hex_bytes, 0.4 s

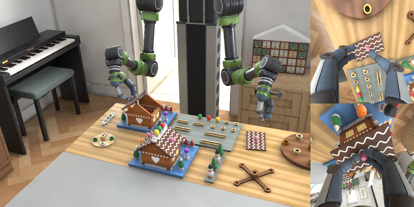R -174 801 1558, 52 82 -23, 64 -20 74, 8, tips 0 -12 145, 12 12 147, -12 13 147. L 441 836 1352, 5 98 -20, -65 -12 -75, 30, tips 0 24 145, 12 -23 146, -12 -24 147. Base. Camera 951, -3 48 88, 100 7 0

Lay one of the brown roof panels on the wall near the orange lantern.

8047FC8228047F67FAFFF800800800800800800800800800800800800800800800C24800800800800800800800800800800800800
